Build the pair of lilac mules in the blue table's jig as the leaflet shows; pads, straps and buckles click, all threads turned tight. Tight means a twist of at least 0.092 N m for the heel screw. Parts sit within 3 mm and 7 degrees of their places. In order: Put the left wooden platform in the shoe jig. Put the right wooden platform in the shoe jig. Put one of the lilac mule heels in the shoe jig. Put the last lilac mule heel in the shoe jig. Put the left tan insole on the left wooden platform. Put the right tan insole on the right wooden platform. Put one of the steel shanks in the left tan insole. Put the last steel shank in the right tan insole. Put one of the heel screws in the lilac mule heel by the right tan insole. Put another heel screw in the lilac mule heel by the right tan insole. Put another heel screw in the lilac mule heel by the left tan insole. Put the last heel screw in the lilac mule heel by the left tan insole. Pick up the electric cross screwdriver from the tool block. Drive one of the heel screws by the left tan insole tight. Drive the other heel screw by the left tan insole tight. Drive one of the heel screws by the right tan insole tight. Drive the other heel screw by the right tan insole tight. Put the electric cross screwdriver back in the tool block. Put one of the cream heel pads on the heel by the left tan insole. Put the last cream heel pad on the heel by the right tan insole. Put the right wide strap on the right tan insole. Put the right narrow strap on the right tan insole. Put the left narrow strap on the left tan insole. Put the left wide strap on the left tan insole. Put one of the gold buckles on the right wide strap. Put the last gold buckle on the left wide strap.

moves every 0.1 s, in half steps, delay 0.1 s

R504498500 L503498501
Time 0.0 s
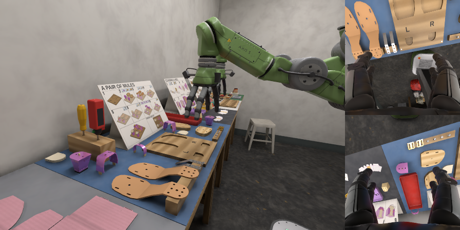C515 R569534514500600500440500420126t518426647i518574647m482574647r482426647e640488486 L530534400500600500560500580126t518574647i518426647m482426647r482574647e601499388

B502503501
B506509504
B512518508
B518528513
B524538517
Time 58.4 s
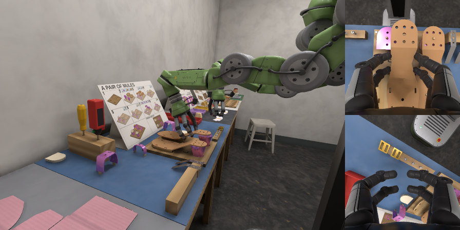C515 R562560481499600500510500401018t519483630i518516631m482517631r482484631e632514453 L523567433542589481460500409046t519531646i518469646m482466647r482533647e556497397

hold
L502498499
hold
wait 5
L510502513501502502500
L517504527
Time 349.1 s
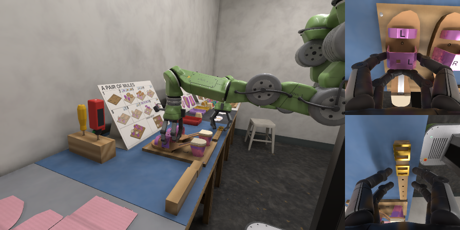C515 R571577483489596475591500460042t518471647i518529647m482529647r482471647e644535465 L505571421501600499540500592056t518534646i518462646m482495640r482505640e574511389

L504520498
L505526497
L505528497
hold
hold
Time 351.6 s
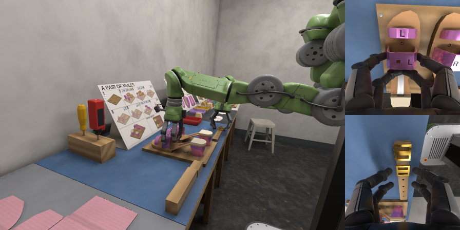C515 R570577483489596475591500460042t518471647i518529647m482529647r482471647e644535465 L505572422499600500540500592057t518534646i518462646m482495640r482505640e574513388

hold
hold
hold
hold
hold
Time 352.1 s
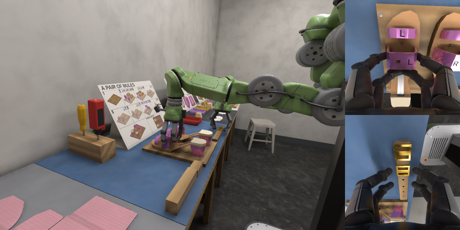C515 R570577483489596475591500460042t518471647i518529647m482529647r482471647e644535465 L505572422499600500540500592057t518534646i518462646m482495640r482505640e574513388

hold
Rt500502500i500498500m500498500r500502500 L503514496t500468489i500546483m500520487r500479487
R499502498t500508500i500493500m500493500r500507500 L502504499t500486498i500521497m500509496r500491496
Rt500513500i500488500m500488500r500512500 L500502500t500501500i500500501m500500501r500500501
Rt500513500i500488500m500488500r500512500 Lt500501500i500499500m500499500r500501500
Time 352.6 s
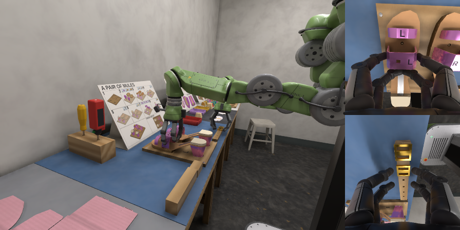C515 R570578483489596475591500460034t518476647i518526647m482525647r482475647e644535465 L505571422500600500540500592058t518535646i518461646m482495640r482506641e574512389

Rt500511500m500488500r500512500 L502500499t500502500i500499500m500499500r500501500
Rt500504498i500494498m500496499r500504499 L502496499t500501500i500499500m500499499r500501499
Rt500510495i500484494m500490495r500510495 L502486499t500504500i500497500m500495500r500504500
R502498499t500516492i500474489m500483491r500516491 L502476499t500510500i500490500m500479504r500520504
R502490499t500518492i500473488m500483491r500517491 L502462499t500513500i500488500m500467506r500533505
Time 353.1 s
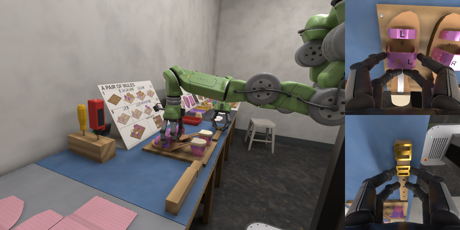C515 R570578483489596475591500460024t518482647i518522647m482510644r482490644e644535465 L504570422501600499540500592066t518539646i518458647m482491641r482510641e573511389

R499482498t500520492i500471488m500487494r500513494 L502452495t500508500i500492500m500469505r500530504
R483480488 L502454471t500502500i500498500m500480502r500520502
R464480475i500472488 L502462442t500497500i500502500m500490500
R437476459t500519492 L502470409t500496500i500504500r500505500
R418468448 L504474386i500505500
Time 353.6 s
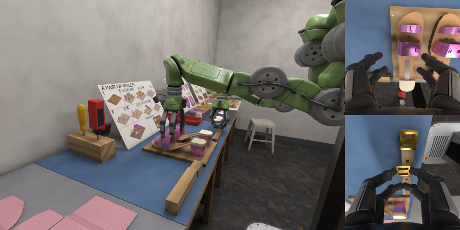C515 R565574480489596475591500460023t518483647i518522647m482505642r482494642e641534466 L505559414501600500540500592082t518547646i518449647m482456647r482543647e575506386

R403464439 L505478374i500505500
R397460435 L504480372499500498500i500503500
R394458433 L504482370
R394458433 L504484370
R397462435 L504484377
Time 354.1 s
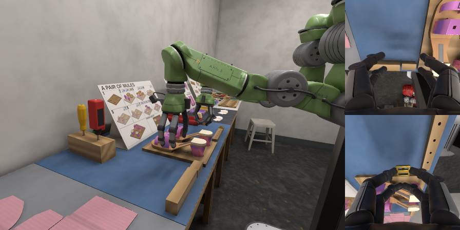C515 R539564464490596475592499460023t518483647i518521647m482505642r482494642e620528466 L505554382501600500540500592075t518545646i518454647m482455646r482545646e579509374

R403466439 L505486387
R415474445 L505488412499500498500
R425482453 L504490438
R441494463 L504494467
R457502474 L504496489497500499500
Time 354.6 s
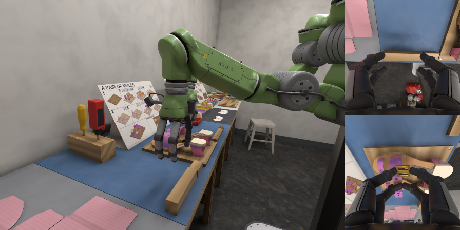C515 R516558449490596475592499460023t518483647i518521647m482505642r482494642e598519462 L506551358502600500540499592075t518545646i518454647m482455646r482545646e579509365

R475508485
R489510494 L504498503
R497508499
hold
R503500501
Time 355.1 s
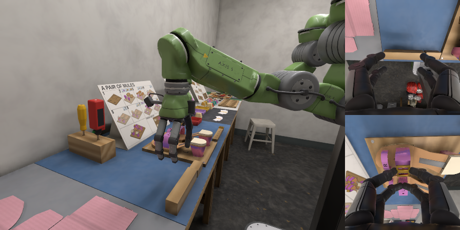C515 R510560446489596475592500460023t518483647i518521647m482505642r482494642e593517460 L506551358502600499540500592075t518545646i518454647m482455646r482545646e579509365

hold
hold
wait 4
R505496502 L504498503
R508496503
hold
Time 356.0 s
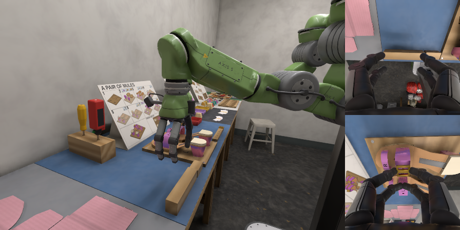C515 R511560446489596475591500460023t518483647i518521647m482505642r482494642e593517460 L506551358503600499540500592075t518545646i518454647m482455646r482545646e579509365

hold
hold
R502500504498502501500
R503502505499504503500
R504506505
R504506500
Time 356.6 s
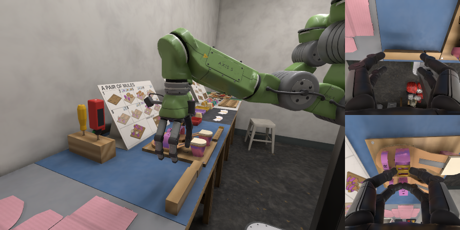C515 R511560447488596475591500458023t518483647i518521647m482505642r482494642e594518461 L506551358503600499540500592075t518545646i518454647m482455646r482545646e579509365

R503504501
R503504501
hold
R502502499
R502504499
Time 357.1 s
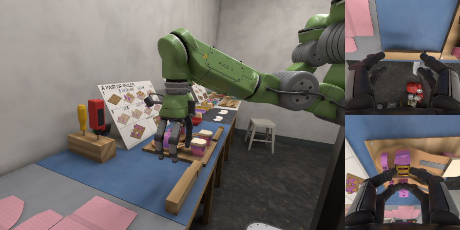C515 R511562447487596475591501458023t518483647i518521647m482505642r482494642e595519461 L506551358503600499540500592075t518545646i518454647m482455646r482545646e579509365

R503504501
hold
hold
R503504501
hold
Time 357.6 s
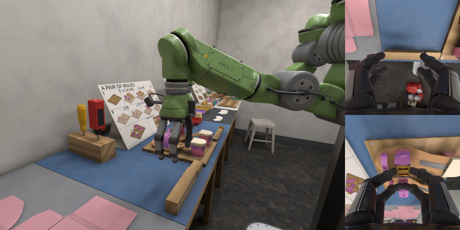C515 R511562447487596475591501458023t518483647i518521647m482505642r482494642e594519460 L506551358502600499540500592075t518545646i518454647m482455646r482545646e579509365

hold
R503500501
R503498501
R501498502
hold
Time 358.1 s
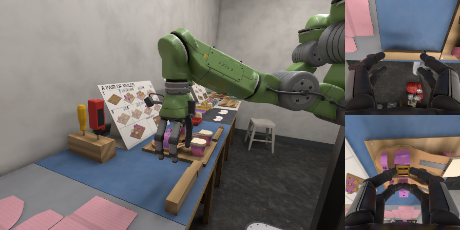C515 R511562447487596475591501458023t518483647i518521647m482505642r482494642e594519460 L506551358502600499540500592075t518545646i518454647m482455646r482545646e579509365

hold
R503500501
R503502501
hold
R503502501
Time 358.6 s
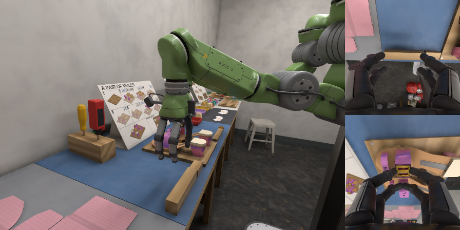C515 R511562447487596475591501458023t518483647i518521647m482505642r482494642e594519461 L506551358502600499540500592075t518545646i518454647m482455646r482545646e579509365

hold
hold
Rt500515494i500478492m500491496r500509496
R503498501t500505498i500492498m500497499r500503499
Rt500499500i500501500m500501500r500499500
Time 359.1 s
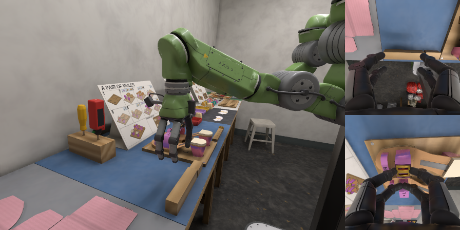C515 R511562447487596475591501458023t518483647i518522647m482505642r482494642e594519461 L506551358502600499540500592075t518545646i518454647m482455646r482545646e579509365

R503496501t500499500i500501500m500501500r500499500
R504486500500502500500t500499500i500501500m500502500r500498500
R505476502499502498500t500498500i500502500m500502500r500498500
R505480502t500495500i500505500m500508501r500492501
Rt500492499i500508499m500515502r500486502
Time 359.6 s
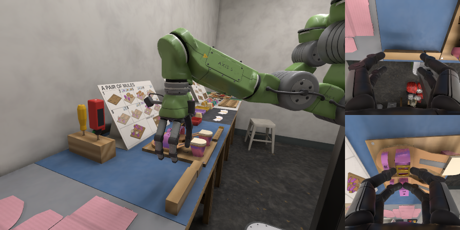C515 R511560447488596475590500457029t518480647i518524647m482508643r482492643e594518461 L506551358503600499540500592075t518545646i518454647m482455646r482545646e579509365

Rt500494499i500505499m500515503r500485503 L503498501
Ri500501500m500512503r500489503
Rt500504500i500496500m500500502r500499502
Rt500510500i500491500m500491501r500508501
R502500499502498499500t500511500i500488500m500489500r500511500
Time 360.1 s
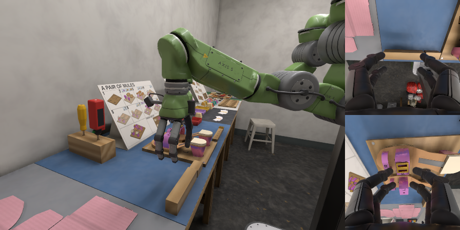C515 R511559447488596475590500457040t518473646i518529647m482524646r482476646e594517461 L506551358503600499540500592075t518545646i518454647m482455646r482545646e579509365

Rt500511500i500488500m500495500r500505500
Rt500504500i500489500m500495500r500505500
Rt500504500i500494500
R504500503t500503499i500495498m500495498r500505498
Rt500514495i500483492m500482492r500518492
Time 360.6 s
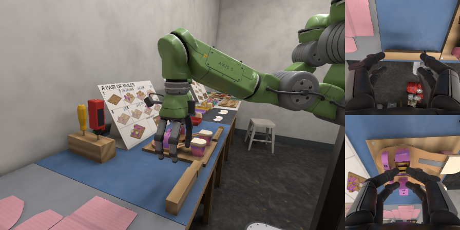C515 R511559447489596475591500458012t518486646i518514647m482513647r482486647e593517460 L506551358503600499540500592075t518545646i518454647m482455646r482545646e579509365

R503502501t500503499i500495498m500495498r500505498
R503504501t500507497i500487495m500487495r500512495
R503508501t500495502i500506503m500506503r500494503
R504512500
R507514501t500495502
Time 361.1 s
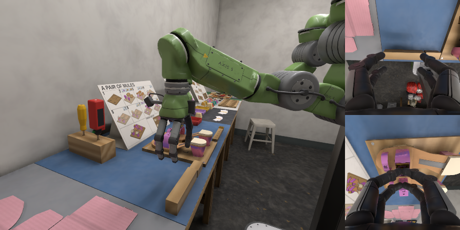C515 R511560447489596475591500458000t518492645i518506644m482506644r482493644e593517460 L506551358503600499540500592075t518545646i518454647m482455646r482545646e579509365

R507522501
R507528501t500494503i500506503
R509532500t500493503i500507503
R509536500499500498500t501492504i500508504
Rt501491504i500509504
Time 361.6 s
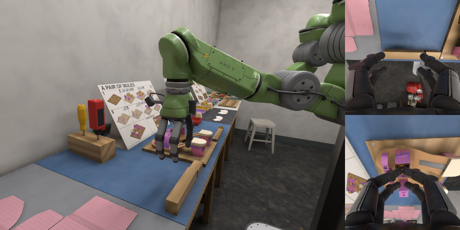C515 R511561447487596476591502458000t518492644i518507644m482512647r482488646e594518460 L506551358502600499540500592075t518545646i518454647m482455646r482545646e579509365

Rt501491505i500510505
Rt501490505i500511505
Rt501489505i500512506
Rt501488505i500513506
Rt501487506i500514506
